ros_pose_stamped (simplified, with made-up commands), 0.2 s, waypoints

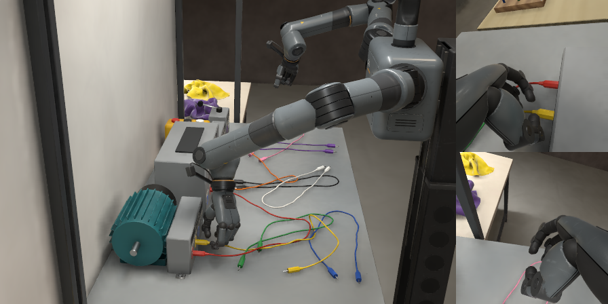R 411 -472 203, 36 5 -93, -29 -94 -17, 10, tips 17 28 108, 26 64 109, 6 44 75, -13 40 67. L 554 411 48, 35 2 -94, 58 -79 20, 10, tips 19 -28 108, 26 -65 109, 6 -44 75, -13 -40 66. Base. Camera 388 1640 847, 9 -91 -40, -99 -11 1
right_pose: {position: {x: 0.4115, y: -0.4716, z: 0.2029}, orientation: {x: -0.969, y: 0.158, z: -0.178, w: 0.057}}
right_gripper: {position: 0.0098}
right_thumb: {thumb_x: 0.0169, thumb_y: 0.0279, thumb_z: 0.1078}
right_index: {index_x: 0.0255, index_y: 0.0642, index_z: 0.1087}
right_middle: {middle_x: 0.0056, middle_y: 0.0441, middle_z: 0.0747}
right_ring: {ring_x: -0.0131, ring_y: 0.0400, ring_z: 0.0667}
left_pose: {position: {x: 0.5544, y: 0.4111, z: 0.0476}, orientation: {x: 0.931, y: 0.319, z: 0.171, w: 0.046}}
left_gripper: {position: 0.0100}
left_thumb: {thumb_x: 0.0190, thumb_y: -0.0279, thumb_z: 0.1079}
left_index: {index_x: 0.0256, index_y: -0.0646, index_z: 0.1088}
left_middle: {middle_x: 0.0056, middle_y: -0.0442, middle_z: 0.0747}
left_ring: {ring_x: -0.0131, ring_y: -0.0400, ring_z: 0.0662}
base: {forward: 0.0000, left: 0.0000, turn_left: 0.000}

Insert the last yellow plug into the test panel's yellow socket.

right_pose: {position: {x: 0.4104, y: -0.4715, z: 0.2033}, orientation: {x: -0.969, y: 0.158, z: -0.179, w: 0.057}}
right_gripper: {position: 0.0097}
right_index: {index_x: 0.0256, index_y: 0.0641, index_z: 0.1087}
right_middle: {middle_x: 0.0056, middle_y: 0.0441, middle_z: 0.0749}
right_ring: {ring_x: -0.0133, ring_y: 0.0407, ring_z: 0.0662}
left_pose: {position: {x: 0.5064, y: 0.4120, z: 0.0705}, orientation: {x: 0.929, y: 0.326, z: 0.169, w: 0.039}}
left_thumb: {thumb_x: 0.0170, thumb_y: -0.0279, thumb_z: 0.1079}
left_index: {index_x: 0.0256, index_y: -0.0647, index_z: 0.1094}
left_middle: {middle_x: 0.0056, middle_y: -0.0442, middle_z: 0.0749}
left_ring: {ring_x: -0.0131, ring_y: -0.0399, ring_z: 0.0668}
